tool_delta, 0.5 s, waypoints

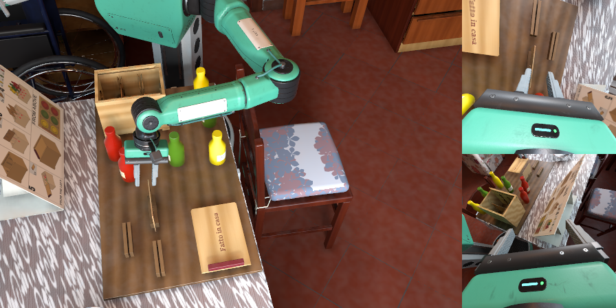R -700 904 1179, 52 64 -56, -74 2 -67, 110. L -211 1096 748, -10 95 -31, -97 -16 -17, 34. Base. Camera 1281, 2 79 61, 100 -2 0

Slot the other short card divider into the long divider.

R500500500 L503485571517468499500 B500500500
